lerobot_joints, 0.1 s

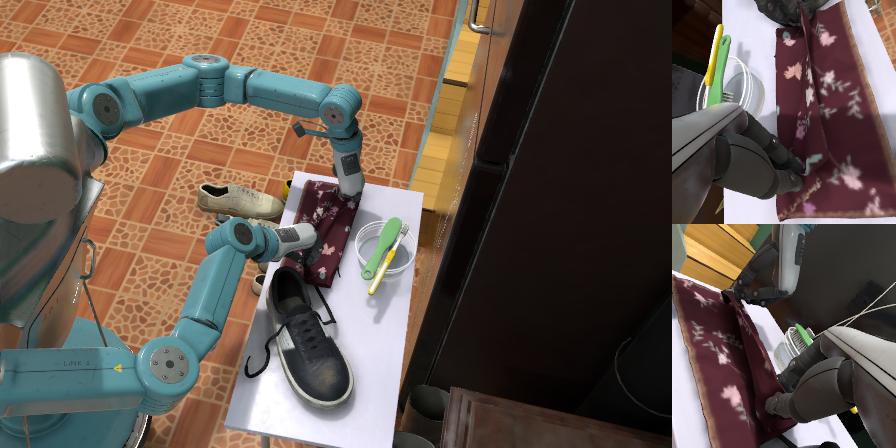R joints 89 -19 -94 72 -162 59 -111, 538 269 648, 22 17 -96, 75 60 28, 0, tips 15 40 125, 22 49 125, 6 49 126. L joints 58 62 -28 87 74 -80 -49, 575 460 647, -8 36 -93, -54 77 34, 0, tips 14 -39 125, 22 -48 125, 4 -48 126. Torso joints 61. Camera 698 -523 1807, -8 61 -79, 97 22 6
{"right_j1.pos": 88.5, "right_j2.pos": -18.7, "right_j3.pos": -94.5, "right_j4.pos": 71.8, "right_j5.pos": -162.0, "right_j6.pos": 59.2, "right_j7.pos": -111.0, "right_grip.pos": 0, "right_thumb_x.pos": 14.6, "right_thumb_y.pos": 39.6, "right_thumb_z.pos": 125.0, "right_index_x.pos": 21.7, "right_index_y.pos": 49.3, "right_index_z.pos": 125.3, "right_middle_x.pos": 6.1, "right_middle_y.pos": 48.6, "right_middle_z.pos": 126.4, "left_j1.pos": 57.7, "left_j2.pos": 62.0, "left_j3.pos": -28.4, "left_j4.pos": 86.7, "left_j5.pos": 73.8, "left_j6.pos": -80.5, "left_j7.pos": -49.3, "left_grip.pos": 0, "left_thumb_x.pos": 13.5, "left_thumb_y.pos": -38.5, "left_thumb_z.pos": 125.3, "left_index_x.pos": 21.8, "left_index_y.pos": -48.4, "left_index_z.pos": 125.1, "left_middle_x.pos": 4.0, "left_middle_y.pos": -47.8, "left_middle_z.pos": 125.6, "t1.pos": 61.2}

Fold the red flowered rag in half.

{"right_j1.pos": 87.9, "right_j2.pos": -18.7, "right_j3.pos": -95.0, "right_j4.pos": 72.6, "right_j5.pos": -162.3, "right_j6.pos": 59.9, "right_j7.pos": -110.4, "right_grip.pos": 0, "right_thumb_x.pos": 17.5, "right_thumb_y.pos": 65.5, "right_thumb_z.pos": 114.2, "right_index_x.pos": 19.0, "right_index_y.pos": 31.2, "right_index_z.pos": 116.8, "right_middle_x.pos": 4.9, "right_middle_y.pos": 38.7, "right_middle_z.pos": 120.9, "left_j1.pos": 58.3, "left_j2.pos": 62.2, "left_j3.pos": -30.2, "left_j4.pos": 89.3, "left_j5.pos": 70.4, "left_j6.pos": -82.3, "left_j7.pos": -46.6, "left_grip.pos": 0, "left_thumb_x.pos": 17.5, "left_thumb_y.pos": -66.5, "left_thumb_z.pos": 113.4, "left_index_x.pos": 18.3, "left_index_y.pos": -31.5, "left_index_z.pos": 116.7, "left_middle_x.pos": 4.9, "left_middle_y.pos": -38.5, "left_middle_z.pos": 120.4, "t1.pos": 61.1}
